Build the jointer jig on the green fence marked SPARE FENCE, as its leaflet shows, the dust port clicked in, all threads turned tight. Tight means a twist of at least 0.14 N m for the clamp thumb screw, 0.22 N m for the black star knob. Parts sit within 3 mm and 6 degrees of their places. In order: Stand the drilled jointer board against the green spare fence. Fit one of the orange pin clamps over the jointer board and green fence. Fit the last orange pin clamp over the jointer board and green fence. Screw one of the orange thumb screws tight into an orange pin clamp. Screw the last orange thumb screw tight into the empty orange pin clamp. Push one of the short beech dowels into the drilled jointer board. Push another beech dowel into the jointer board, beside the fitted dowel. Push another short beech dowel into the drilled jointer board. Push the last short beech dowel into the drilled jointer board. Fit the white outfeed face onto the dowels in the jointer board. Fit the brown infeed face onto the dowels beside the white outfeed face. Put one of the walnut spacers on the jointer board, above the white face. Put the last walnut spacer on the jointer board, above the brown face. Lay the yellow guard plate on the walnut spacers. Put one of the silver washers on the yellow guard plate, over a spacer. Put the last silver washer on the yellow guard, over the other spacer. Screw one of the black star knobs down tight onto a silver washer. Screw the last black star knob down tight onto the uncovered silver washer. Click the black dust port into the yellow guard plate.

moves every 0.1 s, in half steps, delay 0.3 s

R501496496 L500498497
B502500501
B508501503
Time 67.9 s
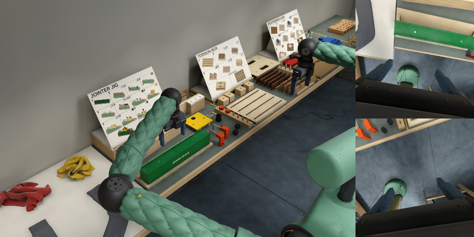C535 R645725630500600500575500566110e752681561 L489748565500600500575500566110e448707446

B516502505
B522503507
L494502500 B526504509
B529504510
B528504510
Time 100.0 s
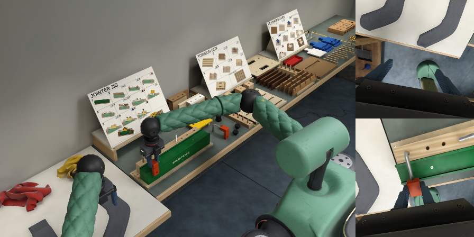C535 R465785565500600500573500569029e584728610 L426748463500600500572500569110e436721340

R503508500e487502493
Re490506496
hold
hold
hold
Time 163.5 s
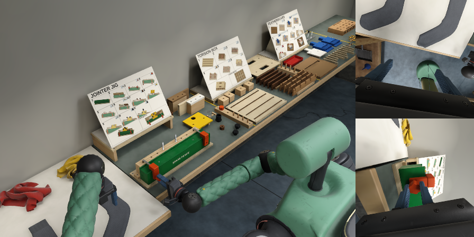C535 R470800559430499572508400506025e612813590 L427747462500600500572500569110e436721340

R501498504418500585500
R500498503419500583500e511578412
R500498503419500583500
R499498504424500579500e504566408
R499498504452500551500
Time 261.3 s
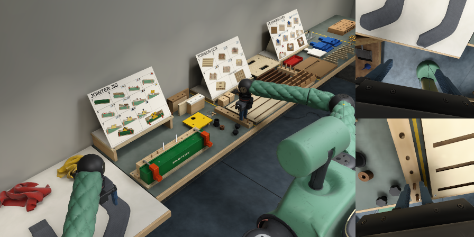C535 R590805683500600500572500569010e695739612 L427747463500600500572500569110e436721340

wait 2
R500488497
R500478497
R500462497
R499448496
R487438490
R473436479
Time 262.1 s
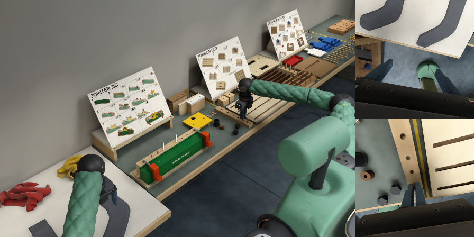C535 R590802683500600500572500569006e695738612 L427747463500600500572500569110e436721340

R452442466e460486517
R434452456e453488518
R418462446e442496521
R404472435e428502524
R391478428e418500525
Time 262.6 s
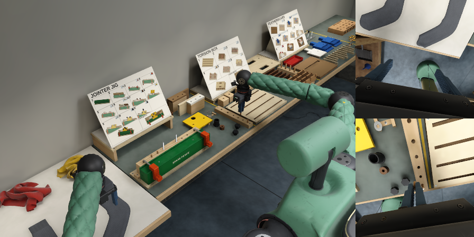C535 R581787678499600501572500569006e690734614 L427747463500600500572500570110e436721340

R393482429e414498524
R394482428
R390478426
R391482428
R393482429e395498514
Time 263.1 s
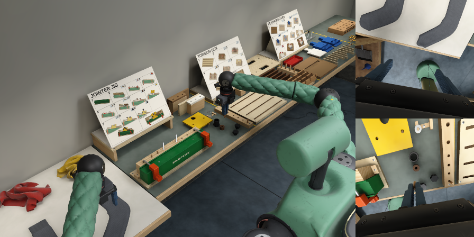C535 R554781660500600501572500569006e672734620 L427748463500600500572500569110e436721340

R393486426e394496510
R394490428e393500506
R397500431499500501500e391508501
R404510438e395514497
R422518448e411514496
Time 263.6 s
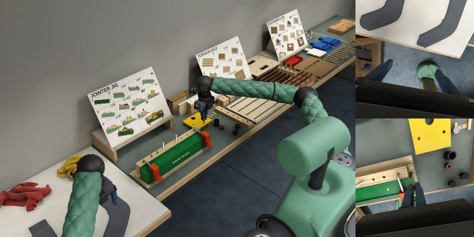C535 R524777641500600501572500569006e646733623 L426747463500600500572500569110e436720340

R439520459e428512493 Le494504511
R460516472
R477508483
R492510492
hold
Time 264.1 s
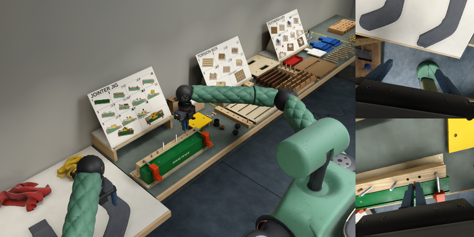C535 R501781626500600500572500569006e627735622 L426747463500600500572500569110e436720340

hold
hold
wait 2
R506498500
R507498501
hold
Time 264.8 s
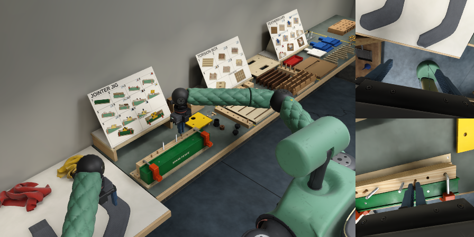C535 R499783625499600500572500569006e626736622 L426748463500600500572500570110e436721340

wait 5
R503500500
R503502500
R501506499
R501508499
R503514500
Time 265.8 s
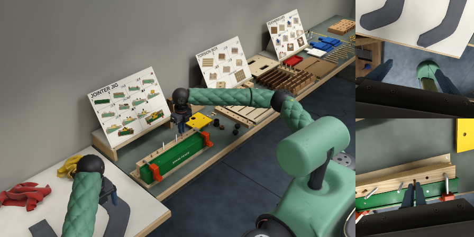C535 R499783625500600500572500569006e626736622 L426748463500600500572500569110e436721340

R503518500
R504522499
R504522499501500499500
R503520500
R503516500
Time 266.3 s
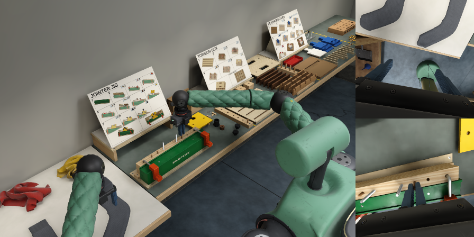C535 R499787625500600500572500569006e626738622 L426748463500600500572500569110e436721340

R503510500
R503504500
hold
hold
hold
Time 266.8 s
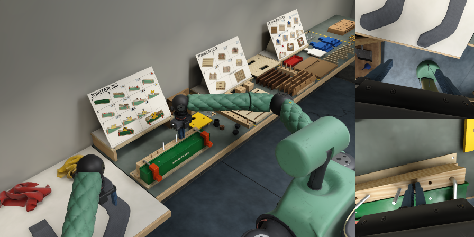C535 R499792625500600501572499569006e626740622 L426748463500600500572500569110e436721340

R503502500500500500513
hold
hold
hold
hold
hold
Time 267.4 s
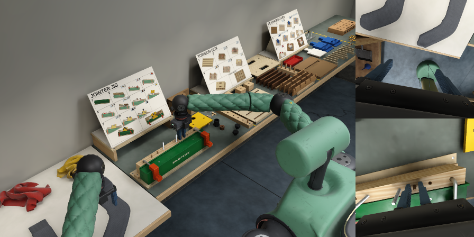C535 R499793625500600501572499569019e626740621 L426748463500600500572500569110e436721340

R503490500
R503478500
R506464500
R511454503500500500505e494482500
R525454511e504482501
R540458520e523486503
R562472531e541494504
R579484542e558500504
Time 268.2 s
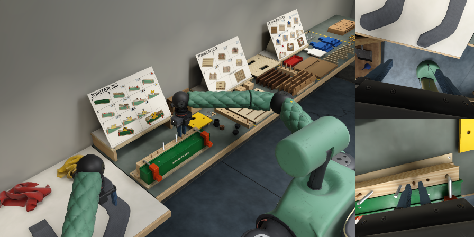C535 R500785626500600501572499569021e628736622 L426747463500600500572500569110e436720340

R596500551e574500503
R607512557
R613518557
R616520559
R613520559e582506489
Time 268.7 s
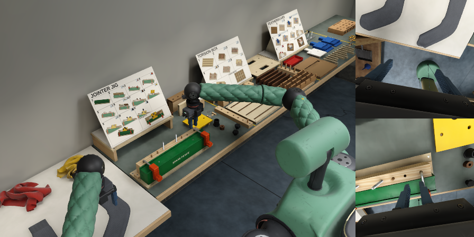C535 R517781635500600501572499569024e644734623 L427748463500600500572500569110e436721340

R612518561e579502486
R617520561e579504483
R613522557e572508482
R613518559e572504479
R609518558e564504479
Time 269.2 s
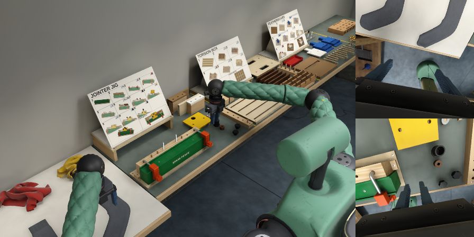C535 R551787653500600500572500569024e676736619 L427747463500600500572500570110e436721339

R612518558e562500477
R603518552e552502479
R589514547500500500500e540502483
R569510535e525498489
R549506524
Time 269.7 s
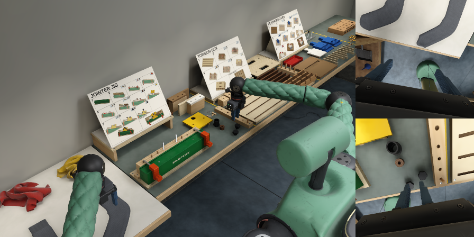C535 R581793669500600500572500569024e697736612 L427747463500600500572500569110e436721340

R533502516
R514500506
hold
R500496497
hold
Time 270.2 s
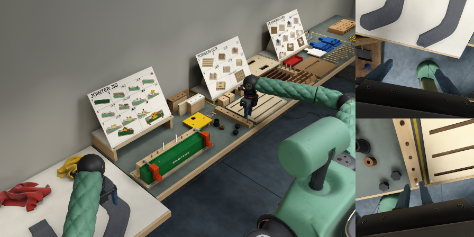C535 R596796677500600500572500569024e703736609 L427747463500600500572500569110e436721340

hold
hold
R500494497
R497494497
R497496497
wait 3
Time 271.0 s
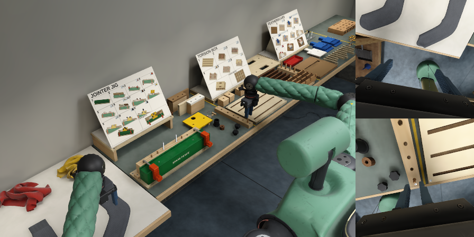C535 R596796677500600500572500569024e703736609 L427747463500600500572500569110e436721340

hold
R500496497
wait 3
R500502497
R501510499
R503518497
R503522497
R500526497
R500524497
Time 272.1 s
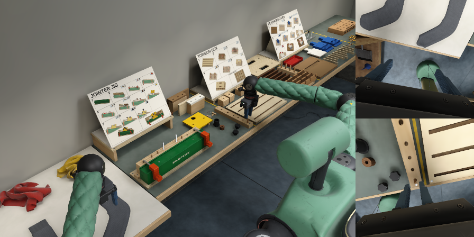C535 R596798677500600500572500569024e703736609 L427747463500600500572500569110e436721340

R500516497
R501508499
hold
hold
R500498497500500500476
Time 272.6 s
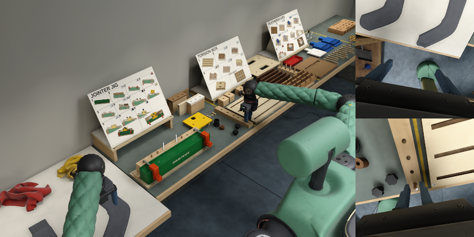C535 R596804677500600500572500569024e703738609 L427747463500600500572500569110e436721340

hold
hold
hold
hold
hold
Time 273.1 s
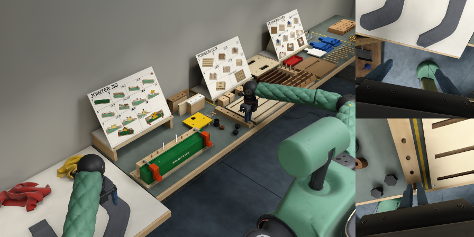C535 R596805677500600500572500569007e703738609 L427747463500600500572500569110e436721340

R500488497
R500476497
R500462497
R499450496
R486440492
R472438483
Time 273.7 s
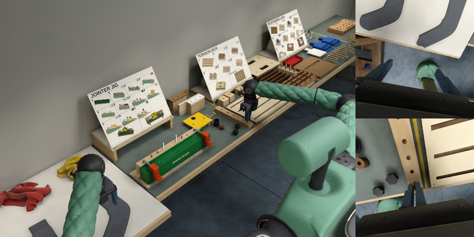C535 R596801677500600500572500569006e703737609 L427747463500600500572500569110e436721340

R452444475
R435448466e448488524
R417458456
R402468448
R394472442
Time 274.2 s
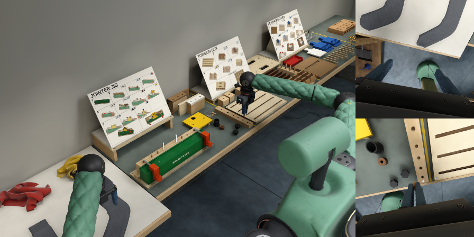C535 R587787673500600500572500569006e700735610 L427747463500600500572500570110e436721340

R393474443e411496530
R393474443
R391472442
R393474443
R393476443
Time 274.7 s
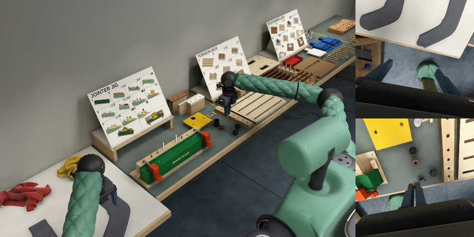C535 R560780659500600500572500569006e682733617 L427748463500600500572500569110e436721340

R397484445e393496514
R398494446e394496510
R404506449e398504506
R410520452e405516501
R424524460e417518499
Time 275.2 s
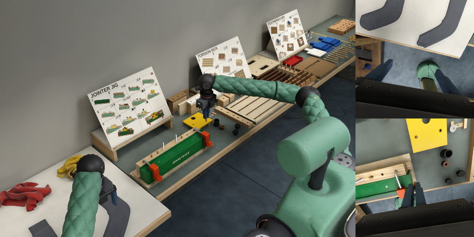C535 R527774642500600500572500569006e652732623 L426747463500600500572500569110e436720340

R442530470e429518497
R462526479
R477514486
R492506494
hold
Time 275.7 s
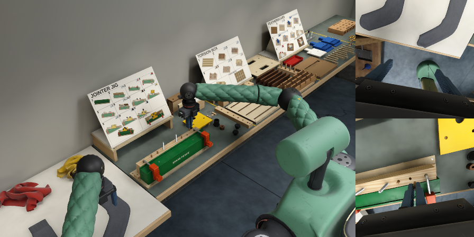C535 R508782632501600500572500569006e634735623 L426748463500600500572500569110e436721340

hold
R503498497
hold
R503498500
hold
hold
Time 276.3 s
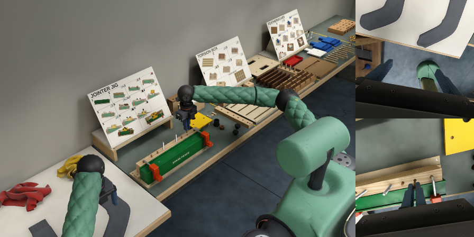C535 R506783631500600500572500569006e632736622 L426748462500600500572500570110e436721340

hold
hold
hold
R504498501
hold
R506498500
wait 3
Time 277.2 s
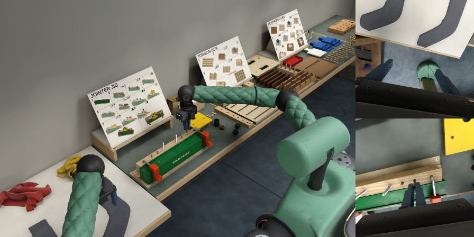C535 R506783632500600500572500569006e633736622 L426748463500600500572500569110e436721340

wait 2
R503500500
R503502500
R501504501
R501508501
R501514499
R501520499
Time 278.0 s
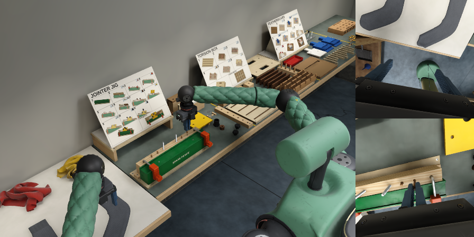C535 R506784632500600500572500569006e633736622 L426748463500600500572500569110e436721340

R503522500
R503522500
R503520500
R503516500
R503510500
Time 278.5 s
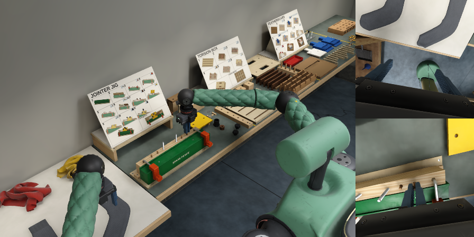C535 R506790632500600500572500569006e633739622 L426748462500600500572500569110e436721340

R503506500
hold
hold
hold
R503502500500502500513
hold
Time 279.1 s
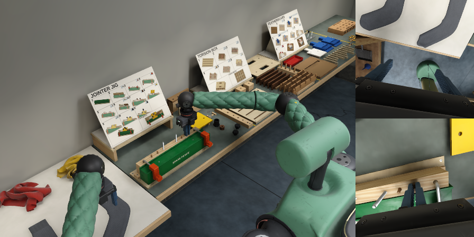C535 R506792632500600500572500569006e633740622 L426748462500600500572500569110e436721340

hold
hold
hold
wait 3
R503490500
R503480500
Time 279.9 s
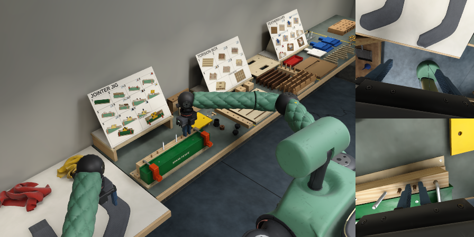C535 R506793632500600500573500569019e633741622 L426748463500600500572500569110e436721340

R504462499e489484500
R508450497e494480500
R521446496e504478501
R537450492500500503529
R557464489
R571478486
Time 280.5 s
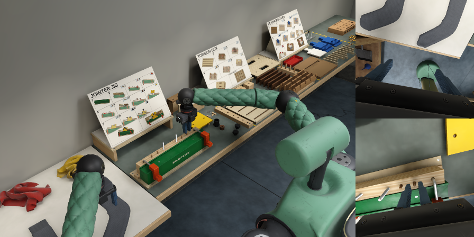C535 R507784632500600500573500569019e635735623 L426747463500600500572500569110e436721340

R576496483500500500500
R571506483
R555510487500500500500
R540508492
R521502496500500500500
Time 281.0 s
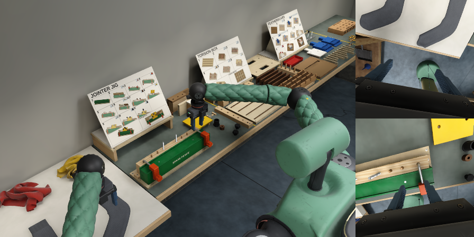C535 R523779628499600501573500569048e652735623 L427747463500600500572500569110e436721340

hold
hold
hold
hold
hold
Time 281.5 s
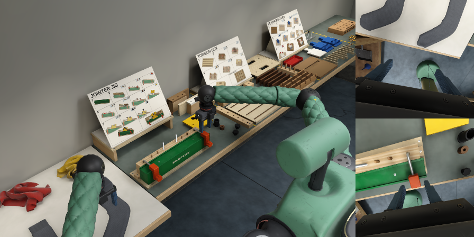C535 R530780626498600501572500569048e657736622 L426748463500600500572500570110e436721340

hold
R503506500500498500500
R503514500
R503522500e492508500
R503526500e492510500
R503530497501498501500e492514500
R503530497e492518500
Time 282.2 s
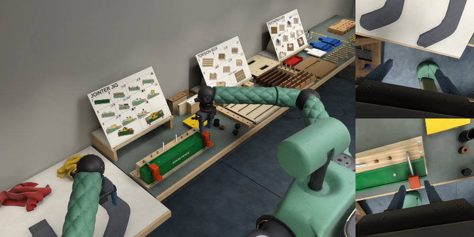C535 R530783626499600501572500569048e657736622 L426748463500600500572500569110e436721340

R503518500e492512500
R503510500e487504501
R503506500e487504501
R503500500
hold
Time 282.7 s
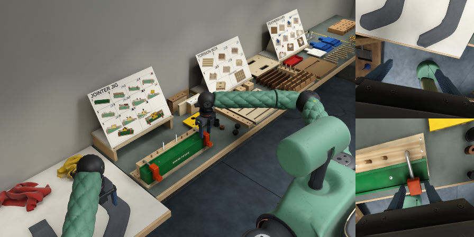C535 R530790626498600502571500570048e658738622 L426748463500600500572500569110e436721340

R503498500500500500467
hold
hold
hold
hold
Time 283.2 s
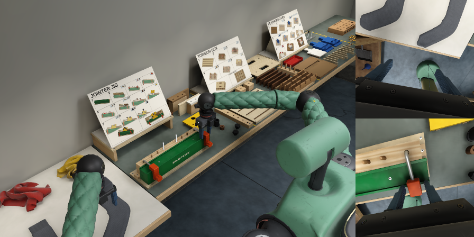C535 R530791626498600502571500570036e658738622 L426748463500600500572500569110e436721340

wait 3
R501498499500502500500
hold
R501498499500502500500
hold
hold
R503498500500500500513
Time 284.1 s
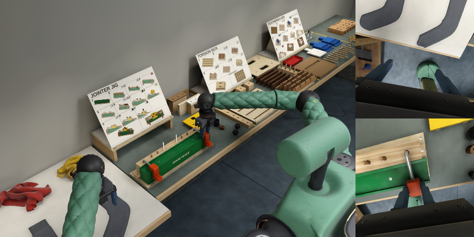C535 R530791626499600502572500569029e657738622 L426748463500600500572500569110e436721340

hold
hold
hold
hold
hold
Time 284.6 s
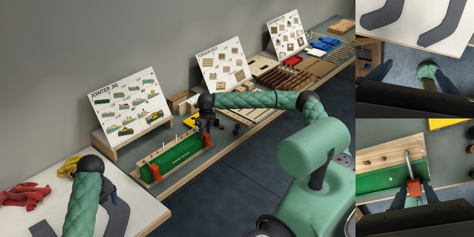C535 R530791626499600502572500569042e657739622 L426748463500600500572500569110e436721340

R503488500
R503480500
R503470500500498500500
R500462503500492500529
R493456507500482500500
R489458511500470500500
R483466520500454500500
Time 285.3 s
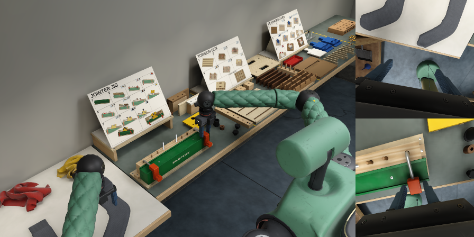C535 R530786626499600502571499570042e657737622 L426748463500600500572500569110e436721340

R479476527500442500500
R473488530500428500500e458492503
R470494533501420499500
R469496537501418499500
R469498534500418500500
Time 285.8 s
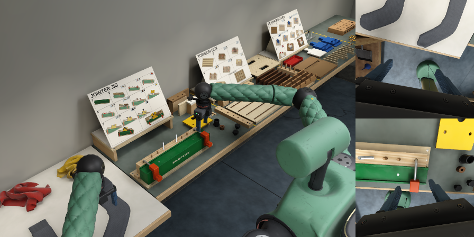C535 R524777631498600501538500592071e651734623 L426748463500600500572500569110e436721340

R469498534500420500500e452500500
R470496533501424499500e446494500
R476494527501434499500
R482496521500448500500
R489496517500462500500
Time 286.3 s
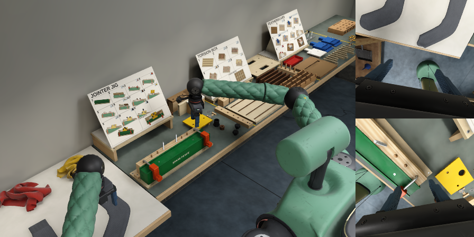C535 R515778641499600500463500593071e640732623 L426748463500600500572500569110e436721340

R496498510501476501500
R499498504501488501500
hold
R501498499
hold
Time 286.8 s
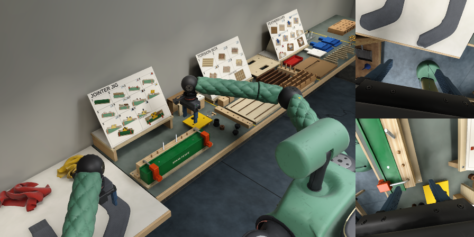C535 R511777646500600500431500572071e636733623 L426748463500600500572500569110e436722340

hold
hold
B501499500
B505495500
B509489500
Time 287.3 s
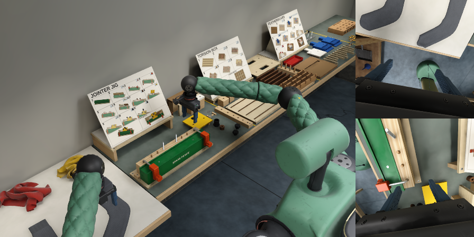C535 R511777645500600500431500572071e635733623 L426748463500600500572500570110e436722340

B514484501
B519480501
B523474500
B526470500
B528467500
